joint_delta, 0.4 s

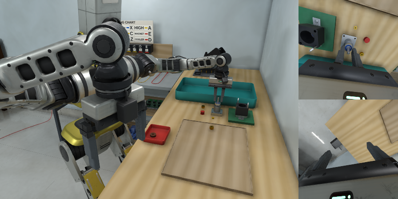R joints 125 44 -100 83 -67 107 -141, 462 -257 1099, 0 0 -100, 0 100 0, 110. L joints -29 73 43 104 78 -106 116, 304 520 887, 0 0 -100, -91 -41 0, 22. Torso joints 337. Base. Camera 758 -473 1369, -63 65 -42, 73 68 -3

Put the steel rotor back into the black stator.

L499497496500496506499500
